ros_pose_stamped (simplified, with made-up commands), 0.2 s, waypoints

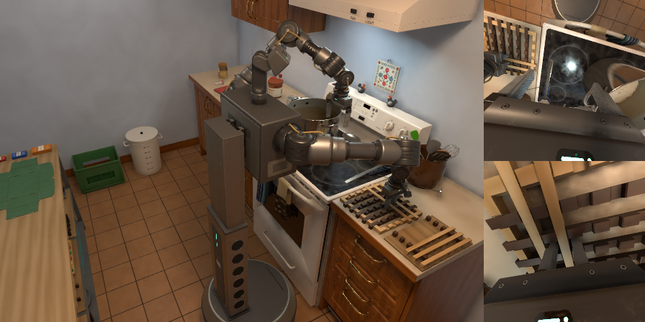R 571 -338 926, 0 0 -100, -100 2 0, 27. L 457 -31 1271, 0 0 -100, 0 100 0, 110. Base. Camera -608 -1103 2000, 39 74 -55, 88 -47 -1
right_pose: {position: {x: 0.5715, y: -0.3379, z: 0.9263}, orientation: {x: -0.699, y: 0.715, z: -0.003, w: 0.001}}
right_gripper: {position: 0.0268}
left_pose: {position: {x: 0.4573, y: -0.0306, z: 1.2713}, orientation: {x: 0.000, y: -1.000, z: -0.001, w: 0.000}}
left_gripper: {position: 0.1100}
base: {forward: 0.0000, left: 0.0000, turn_left: 0.000}

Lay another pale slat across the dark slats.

right_pose: {position: {x: 0.5710, y: -0.3368, z: 0.9361}, orientation: {x: -0.700, y: 0.715, z: -0.003, w: 0.001}}
left_pose: {position: {x: 0.4568, y: -0.0302, z: 1.2713}, orientation: {x: 0.000, y: -1.000, z: 0.000, w: 0.000}}
base: {forward: -0.0001, left: 0.0000, turn_left: -0.001}
